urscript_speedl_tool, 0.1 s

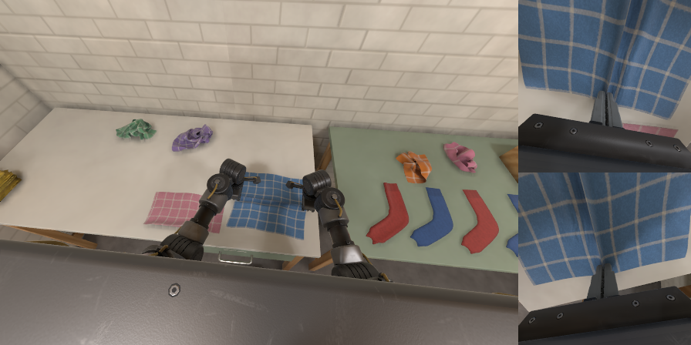R 196 780 330, 0 100 1, 16 -1 99, 2. L -92 780 377, 0 100 2, -16 2 -99, 2. Base. Head 6 57. Camera 1597, 0 84 54, 100 0 0

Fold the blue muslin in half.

speedl(in_tool([0.000, 0.009, -0.090, -0.19, -0.05, -0.06]), a=5) # right
rq_move(255) # right
speedl(in_tool([-0.005, -0.004, -0.092, 0.19, -0.02, -0.05]), a=5) # left
rq_move(255) # left
set_base([0.000, 0.000, 0.00])
set_head([0.00, 0.00])
